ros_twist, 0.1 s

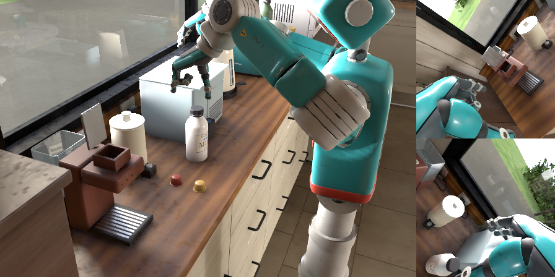R 415 -25 1248, 0 0 -100, 100 0 0, 63, tips 10 -8 81, 14 69 82, 3 70 83, -8 70 80, -19 69 68. L 278 276 1266, 0 0 -100, -100 -2 0, 39, tips 10 2 82, 10 -64 83, 4 -29 49, -7 -26 44, -14 -26 40. Camera -13 873 1545, 34 -80 -49, -92 -40 2

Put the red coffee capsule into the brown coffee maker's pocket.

right_twist: {linear: {x: 0.000, y: 0.000, z: 0.000}, angular: {x: 0.00, y: 0.00, z: 0.00}}
right_gripper: {position: 0.063}
right_thumb: {thumb_x: 0.000, thumb_y: 0.000, thumb_z: 0.000}
right_index: {index_x: 0.000, index_y: 0.000, index_z: 0.000}
right_middle: {middle_x: 0.000, middle_y: 0.000, middle_z: 0.000}
right_ring: {ring_x: 0.000, ring_y: 0.000, ring_z: 0.000}
right_little: {little_x: 0.000, little_y: 0.000, little_z: 0.000}
left_twist: {linear: {x: -0.002, y: 0.006, z: -0.187}, angular: {x: -0.03, y: -0.01, z: 0.15}}
left_gripper: {position: 0.022}
left_thumb: {thumb_x: 0.000, thumb_y: -0.011, thumb_z: -0.002}
left_index: {index_x: 0.000, index_y: 0.000, index_z: 0.000}
left_middle: {middle_x: 0.000, middle_y: 0.000, middle_z: 0.000}
left_ring: {ring_x: 0.000, ring_y: 0.001, ring_z: -0.013}
left_little: {little_x: 0.000, little_y: 0.000, little_z: 0.000}
